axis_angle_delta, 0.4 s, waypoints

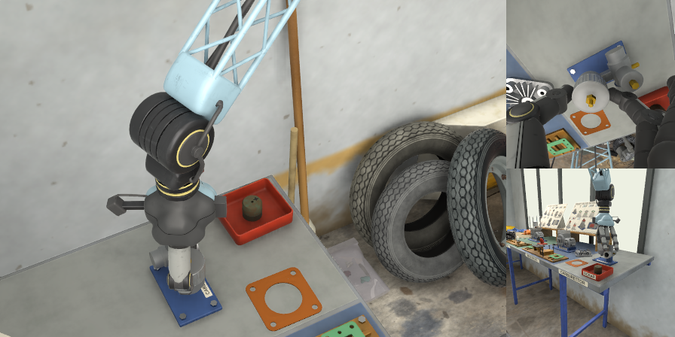R 770 -153 97, 0 0 -100, -24 -97 0, 47, tips 0 -36 175, 30 115 165, 0 34 177, -30 113 166. Camera 803 567 1045, -13 -68 -72, -98 19 -1

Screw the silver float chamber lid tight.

position: 0.0 0.1 0.1; rotation: 0.00 0.00 -1.00 20.9; gripper: 3.2; thumb: 0.0 2.1 -0.6; index: 0.0 -1.3 0.8; middle: 0.0 -3.0 -1.0; ring: 0.0 -0.8 0.5
